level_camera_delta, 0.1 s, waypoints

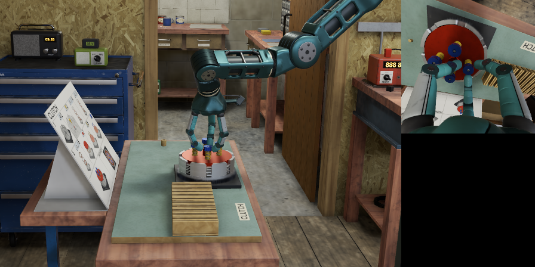R 29 473 1545, 0 100 0, -18 0 -98, 29, tips 0 -23 152, 19 11 152, -20 12 152. Base. Camera 597, 0 27 96, 100 -2 0

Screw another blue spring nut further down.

R495477503499489501501t500500500i500500499m499500501 B500500500
